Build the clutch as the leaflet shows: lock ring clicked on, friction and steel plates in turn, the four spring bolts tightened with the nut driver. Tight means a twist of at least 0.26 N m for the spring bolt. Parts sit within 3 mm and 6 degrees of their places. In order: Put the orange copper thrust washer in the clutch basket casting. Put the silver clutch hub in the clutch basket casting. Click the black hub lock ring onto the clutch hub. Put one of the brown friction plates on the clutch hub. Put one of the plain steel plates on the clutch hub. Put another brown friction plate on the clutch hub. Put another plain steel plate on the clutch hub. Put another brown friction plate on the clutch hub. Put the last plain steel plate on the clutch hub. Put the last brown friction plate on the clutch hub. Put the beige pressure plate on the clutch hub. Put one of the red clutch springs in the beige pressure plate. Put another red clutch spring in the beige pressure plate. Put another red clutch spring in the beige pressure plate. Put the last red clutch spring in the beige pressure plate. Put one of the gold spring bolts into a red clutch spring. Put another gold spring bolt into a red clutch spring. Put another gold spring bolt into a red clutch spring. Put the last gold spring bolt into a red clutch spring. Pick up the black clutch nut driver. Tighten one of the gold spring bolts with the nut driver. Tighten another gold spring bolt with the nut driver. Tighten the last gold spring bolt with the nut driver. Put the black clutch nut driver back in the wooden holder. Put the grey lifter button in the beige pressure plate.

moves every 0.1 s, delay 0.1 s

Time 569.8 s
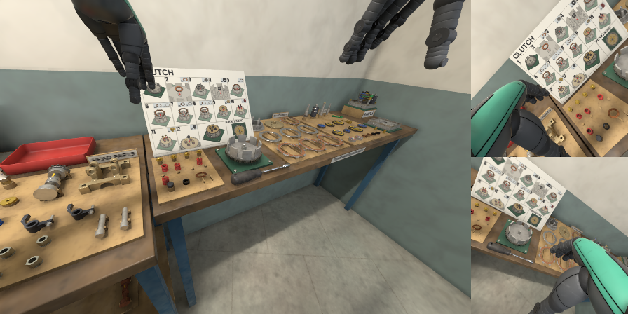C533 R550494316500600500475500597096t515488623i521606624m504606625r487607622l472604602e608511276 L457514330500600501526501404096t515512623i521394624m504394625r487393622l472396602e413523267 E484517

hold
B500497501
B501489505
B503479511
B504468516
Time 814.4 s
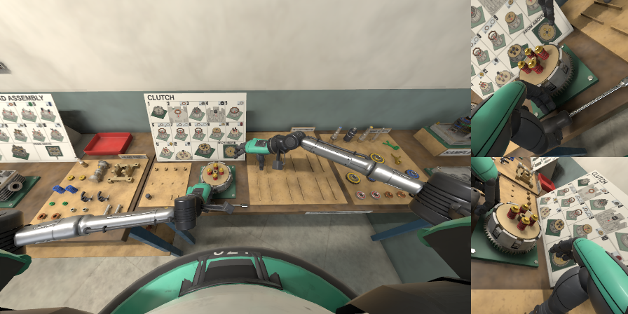C551 R512629350483598508411481541096t515488623i521606624m504606625r487607622l472604602e601569280 L473641311500600501502501400035t515478624i523428625m506428625r490460566l479461560e392572263 E497551

L500510500
L500507499
hold
hold
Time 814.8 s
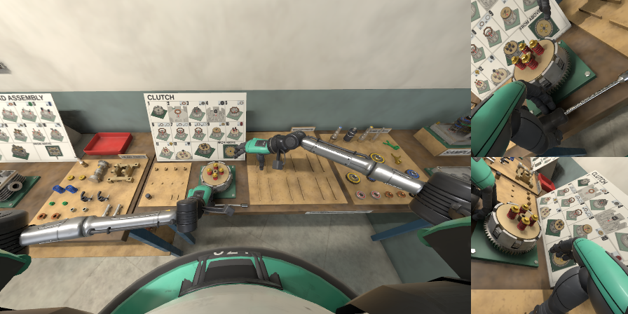C551 R512628350483598508411481541096t515488623i521606624m504606625r487607622l472604602e601569280 L473644311500600501502501400034t515478624i523429625m506429625r490460566l479461560e393573263 E497551

Lt500498500i501501500m500502500
Lt500492500i500507500m500507500
Lt500489500i500511500m500510500
Lt500499500i499500500m500501500
Lt500493498i500500499m500502498r500500498l500500499
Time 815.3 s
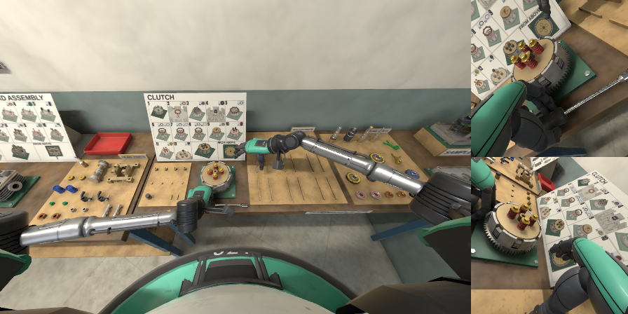C551 R512629350483598508411481542096t515488623i521606624m504606625r487607622l472604602e601569280 L473645311500600501502501400024t515473624i524434625m506434625r490460566l479461560e393573263 E497551

L500500500t501483494i499503498m500506496r500500497l500500497
Lt502478493i499509498m500510496
Lt502481494i499508498r500500497
Lt502481494i499509498m499513496r500500497l501499497
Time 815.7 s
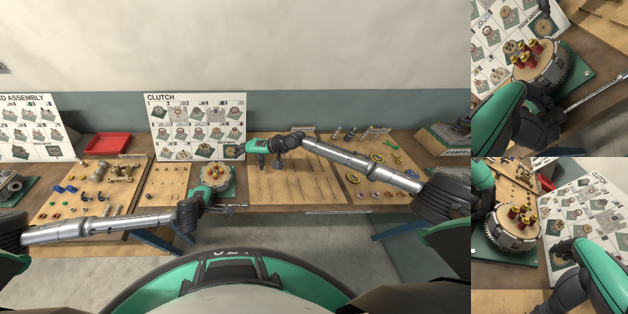C551 R512628350483598508411481541096t515488623i521606624m504606625r487607622l472604602e601569280 L473645311500600501502501400021t516470623i523435625m507433624r490460563l479461557e393573263 E497551

L500499500i499510498
Lt502480494r500500497
Lt502479493i499509497r500500497l500500498
hold
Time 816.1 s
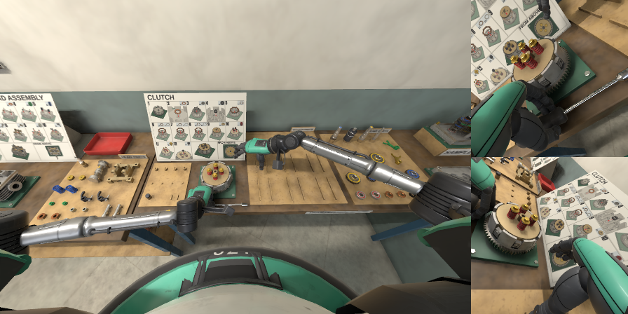C551 R512628350483598508411481541096t515488623i521606624m504606625r487607622l472604602e601569280 L473645311500600501502501400020t516471624i523436625m506435625r490460560l479460554e393573263 E497551

L500499500r500499498l500500498
hold
hold
L500499500r499499499l500499499
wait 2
R499476500500494499500t500510501i500491501m500495500r500496500l500497502 L500485501t501479493r500499499l500499499
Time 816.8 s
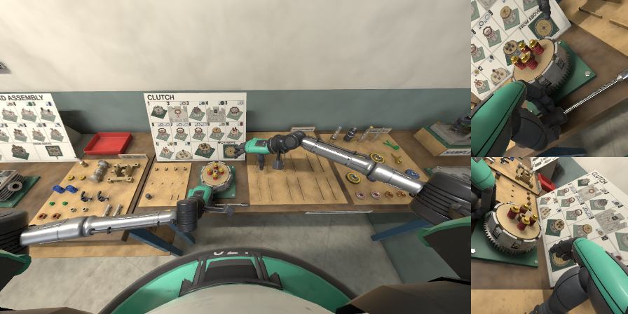C551 R512628350483598508411481541096t515488623i521606624m504606625r487607622l472604602e601569280 L473644311500600501502501400020t516471624i523436624m506435625r490459557l479459552e393573263 E497551

R498452500501487498500t500516501i500485501m500489500r500490500l501493504 L500471501
R497441501501485498500t500517501i500485501m500487500r500488500l501491505 L501464503501501502500
R497442500500485497500t500514500i500487500m500487500r500489500l501491504 L502464504502503506500
R497441501500484497500t500507500i500488500m500488500r500488500l500490504 L504464506503505511500e508493519
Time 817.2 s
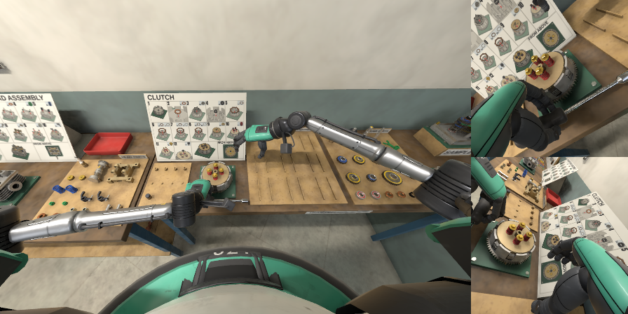C551 R511610350484599506405483526074t515504624i521591625m504595625r487596622l472596606e602564283 L473633312498600502501502400020t516471624i523436624m506435625r490458556l478458551e392570264 E497551

R497441501500484497500t500506500i500494500m500488500r500488500l500489502 L505464508505506515500e515495524
R498441501499484498500t500505500i500495500m500495500r500490500l500495501 L506465510506506517500e519496526
R498441501500484497500m500495500r500495500l500497500 L506466510506506518500e521496527
R496441500500484497500t500505500i500497500m500499500r500497500l500498499 L506466511506507518500
